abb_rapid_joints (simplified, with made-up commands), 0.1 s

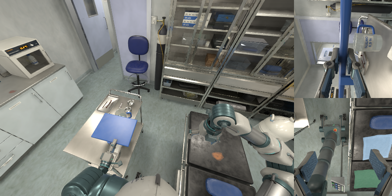R joints 89 45 -58 125 -71 115 -96, 339 -179 1315, 0 0 -100, 0 -100 0, 96. L joints -47 -13 26 131 -64 27 -17, 281 325 1066, 100 3 2, 2 0 -100, 13. Torso joints 550. Base. Head 16 47. Camera 60 21 1853, 66 19 -73, 27 -96 0
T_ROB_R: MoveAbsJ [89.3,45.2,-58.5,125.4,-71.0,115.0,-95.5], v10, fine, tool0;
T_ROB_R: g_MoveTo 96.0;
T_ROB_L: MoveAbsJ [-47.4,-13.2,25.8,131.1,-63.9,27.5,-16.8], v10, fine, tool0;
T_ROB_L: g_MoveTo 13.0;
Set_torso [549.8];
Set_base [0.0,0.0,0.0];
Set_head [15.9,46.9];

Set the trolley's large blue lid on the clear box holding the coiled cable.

T_ROB_L: MoveAbsJ [-47.6,-12.7,15.3,131.5,-64.2,20.9,-23.9], v500, fine, tool0;
T_ROB_L: g_MoveTo 0.0;
Set_base [-0.2,0.0,0.0];
